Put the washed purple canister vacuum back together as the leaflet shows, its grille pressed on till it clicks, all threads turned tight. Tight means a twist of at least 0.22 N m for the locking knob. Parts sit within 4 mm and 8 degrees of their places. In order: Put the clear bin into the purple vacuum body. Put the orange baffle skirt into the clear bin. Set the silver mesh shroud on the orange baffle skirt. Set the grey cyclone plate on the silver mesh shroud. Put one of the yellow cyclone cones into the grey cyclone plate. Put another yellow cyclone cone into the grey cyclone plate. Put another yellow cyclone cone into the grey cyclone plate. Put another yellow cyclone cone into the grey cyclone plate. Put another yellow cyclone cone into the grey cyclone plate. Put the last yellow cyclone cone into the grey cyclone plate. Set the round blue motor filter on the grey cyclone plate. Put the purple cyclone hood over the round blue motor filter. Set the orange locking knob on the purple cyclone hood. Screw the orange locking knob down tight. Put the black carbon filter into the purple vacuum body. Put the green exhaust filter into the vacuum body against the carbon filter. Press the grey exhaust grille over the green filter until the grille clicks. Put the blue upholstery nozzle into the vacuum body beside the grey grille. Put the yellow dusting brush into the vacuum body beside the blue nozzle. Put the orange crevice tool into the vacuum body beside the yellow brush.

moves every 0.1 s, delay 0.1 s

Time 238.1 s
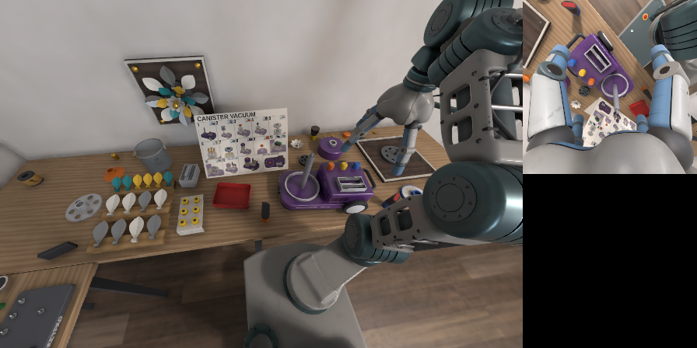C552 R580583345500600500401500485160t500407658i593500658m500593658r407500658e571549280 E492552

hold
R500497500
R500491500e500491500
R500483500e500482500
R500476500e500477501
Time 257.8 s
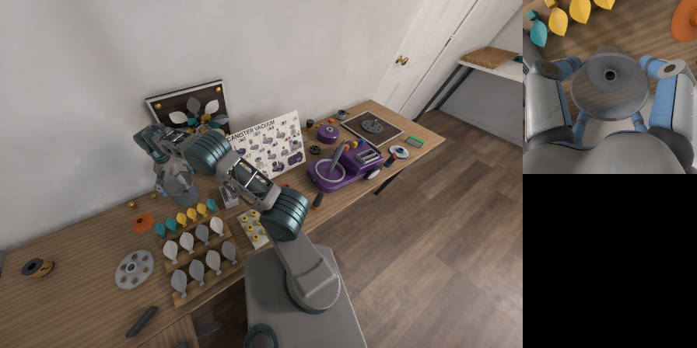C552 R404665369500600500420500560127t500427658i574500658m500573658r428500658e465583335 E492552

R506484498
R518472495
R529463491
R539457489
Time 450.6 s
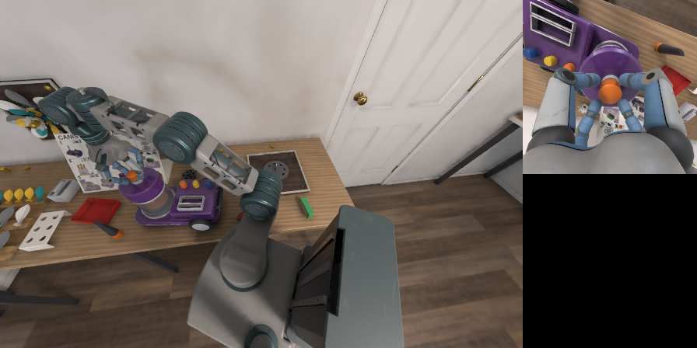C552 R383624350501600500401501515051t500465657i535500658m500535658r465500657e452569336 E431552

R500501500499442500500
R500501500499442500500
R500500499500442500500
R500500500500442500500
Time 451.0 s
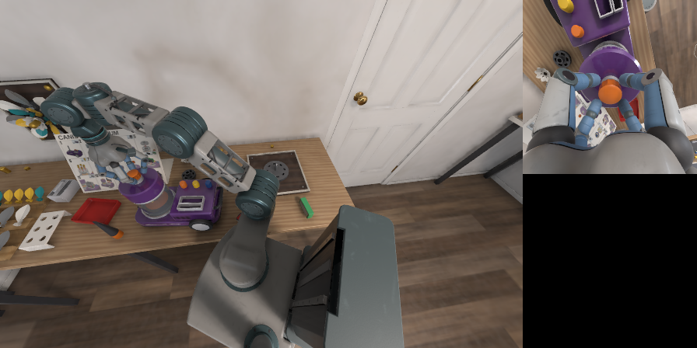C552 R383624350500600501424500435051t500465657i535500658m500535658r465500657e451569339 E431552

R500500500500442500500
R500501500500442500500
R500500500500444499500
R500500500500452499500
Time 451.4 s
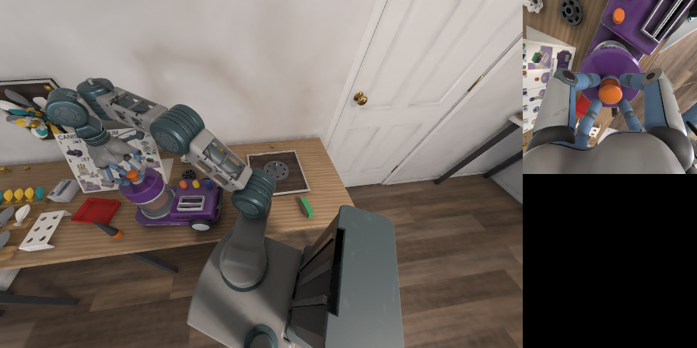C552 R383624350499600501499501400051t500465657i535500658m500535658r465500657e447569342 E431552

R500500499500463500500
R501500500500479500500
R501500500
hold
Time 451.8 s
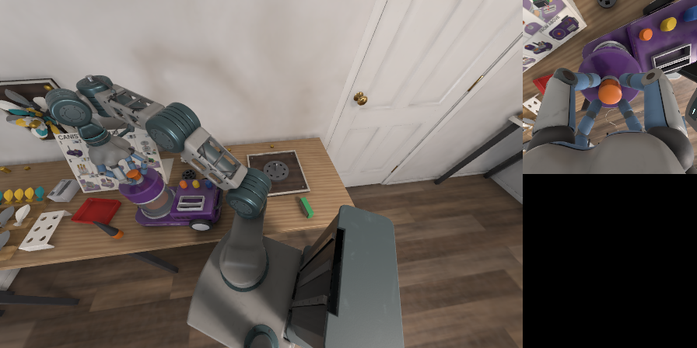C552 R383624350499600501543501410051t500465657i535500658m500535658r465500657e445568343 E431552

R500500500500500500500
R500500500
hold
Rt500504500i495500500m500494500r505500500
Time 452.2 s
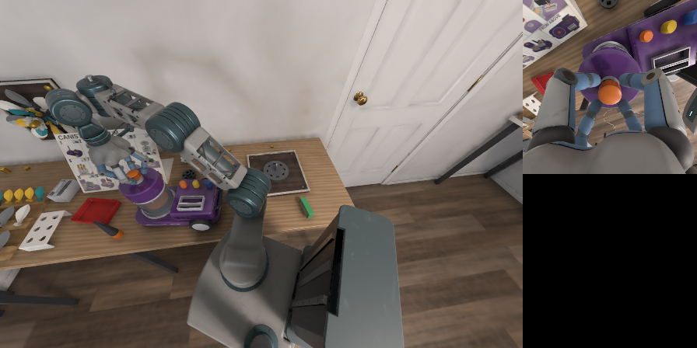C552 R383624350499600501543501410051t500465657i535500658m500535658r465500657e445569343 E431552

R500499500499500499500
R500499500498503499500t500504500i495500500r505500500
R499500500499515500500t500504500i495500500m500494500r505500500
R500500500500529500500t500504500i495500500m500494500r505500500
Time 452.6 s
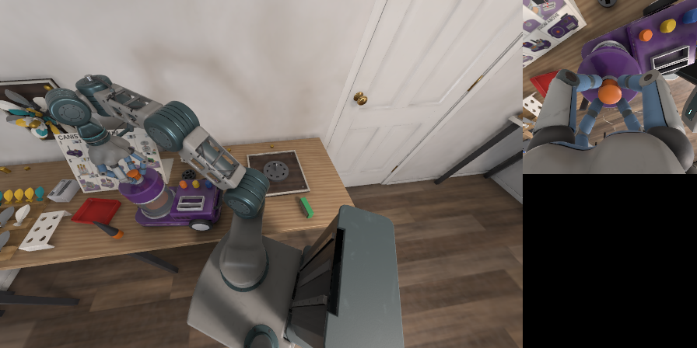C552 R383624350500600499540499408041t500469657i530500658m500529658r470500657e446567343 E431552

R501500500500543500500t500504500i499500500m500494500r505500500
R500500500500552500500t500504500m500500499r502500500
R500500500500557500500t500504498i492500497m500492496r507500497
R500500500500558500500t500510495i480500492m500481491r518500492
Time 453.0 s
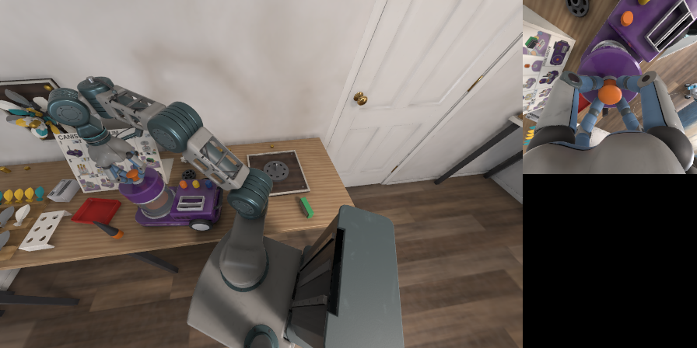C552 R383624350500600499476499403035t500473658i528500658m500527658r473500658e449567341 E431552

R500499500501558500500t500517491i471500485m500470484r527500485
R500499500501558500500t500518491i471500484m500470483r528500484
R500499500500558500500
R500498500500557500500m500471484
